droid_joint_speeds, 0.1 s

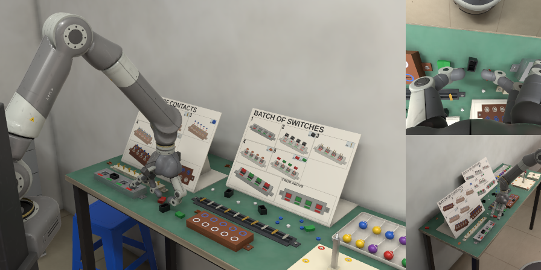R joints 49 26 0 115 -5 46 -120, 389 -348 40, 5 6 -100, 59 80 7, 32, tips 0 -29 158, 30 125 157, 0 26 160, -30 124 157. Torso joints 685. Base. Camera -936 -588 760, 93 8 -35, 8 -100 -1

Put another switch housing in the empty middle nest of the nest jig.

[0.01, 0.07, 0.00, 0.07, 0.08, -0.18, 0.10, 0.82, 0.000, 0.000, 0.000, 0.000, -0.022, 0.020, 0.000, 0.000, 0.000, 0.000, -0.029, 0.026, 0.001, 0.000, 0.000, 0.00]
